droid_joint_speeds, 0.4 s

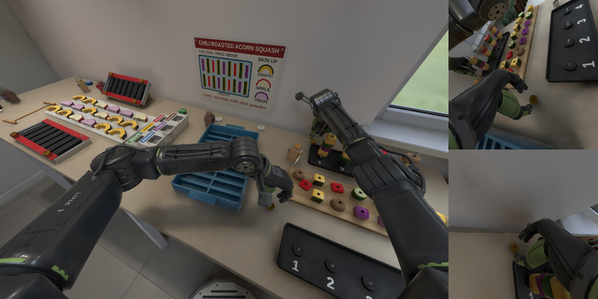R joints 71 28 -49 45 21 -84 66, 675 -414 53, -1 -1 -100, 52 -85 0, 37, tips 15 21 125, 24 72 125, 6 73 126, -10 41 66, -22 39 60. L joints 74 8 -83 102 69 -62 12, 361 -153 53, -1 0 -100, -15 99 0, 36, tips 16 -21 124, 24 -72 125, 6 -72 126, -10 -40 66, -21 -39 60. Torso joints 419. Base. Head 0 44. Camera 106 -2 511, 72 0 -70, 0 -100 0

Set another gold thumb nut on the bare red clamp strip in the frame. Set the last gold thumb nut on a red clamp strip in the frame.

[0.03, 0.02, -0.12, 0.02, 0.09, 0.00, 0.06, 0.62, 0.000, 0.000, 0.000, 0.000, 0.000, 0.000, 0.000, 0.000, 0.000, 0.000, 0.000, 0.000, 0.000, 0.000, 0.000, -0.01, 0.02, 0.00, 0.02, 0.00, 0.00, 0.00, 0.62, 0.000, 0.000, 0.000, 0.000, 0.000, 0.000, 0.000, 0.000, 0.000, 0.000, 0.000, 0.000, 0.000, 0.000, 0.000, 0.002, 0.000, 0.000, 0.000, 0.00, 0.00]
